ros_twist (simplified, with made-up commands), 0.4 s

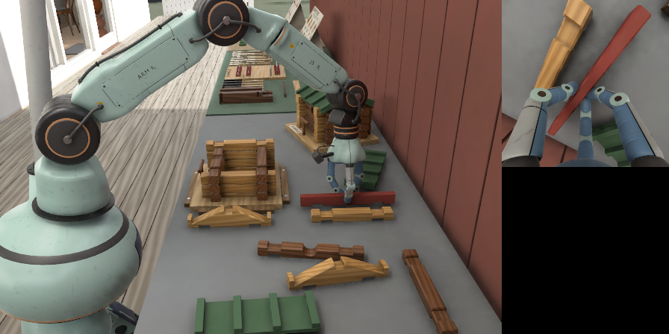R 568 -110 32, -5 -13 -99, 37 92 -14, 12, tips 0 -20 147, 4 7 146, -11 7 144. Base. Camera -27 -947 604, 34 83 -43, 92 -40 -5

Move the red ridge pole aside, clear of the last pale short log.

twist: {linear: {x: -0.003, y: 0.000, z: -0.019}, angular: {x: 0.00, y: 0.00, z: 0.00}}
gripper: {position: 0.000}
thumb: {thumb_x: 0.000, thumb_y: 0.000, thumb_z: 0.000}
index: {index_x: 0.000, index_y: 0.000, index_z: 0.000}
middle: {middle_x: 0.000, middle_y: 0.000, middle_z: 0.000}
cmd_vel: {linear: {x: 0.000, y: 0.000}, angular: {z: 0.000}}
